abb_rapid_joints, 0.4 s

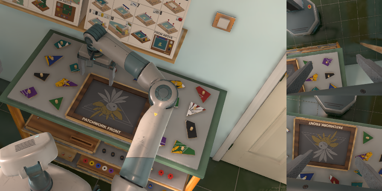R joints 112 6 -90 79 -69 96 -106, 594 64 262, 0 0 -100, 0 100 0, 124. L joints 160 70 -130 109 119 -109 36, 421 474 336, 0 0 -100, 0 100 0, 128. Torso joints 602. Base. Camera -192 -312 1451, 54 11 -83, 34 -93 10
T_ROB_R: MoveAbsJ [111.7,5.8,-90.2,78.8,-69.2,96.0,-105.7], vmax, fine, tool0;
T_ROB_R: g_MoveTo 123.7;
T_ROB_L: MoveAbsJ [160.2,70.0,-129.8,109.2,118.8,-109.3,36.1], vmax, fine, tool0;
T_ROB_L: g_MoveTo 128.0;
Set_torso [601.7];
Set_base [0.0,0.0,0.0];

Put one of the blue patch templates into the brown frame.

T_ROB_R: MoveAbsJ [105.9,13.6,-94.5,88.6,-74.6,89.6,-98.7], vmax, fine, tool0;
T_ROB_R: g_MoveTo 43.7;
T_ROB_L: MoveAbsJ [146.1,74.0,-125.2,115.4,109.7,-100.7,36.8], vmax, fine, tool0;
T_ROB_L: g_MoveTo 48.0;
Set_torso [602.7];
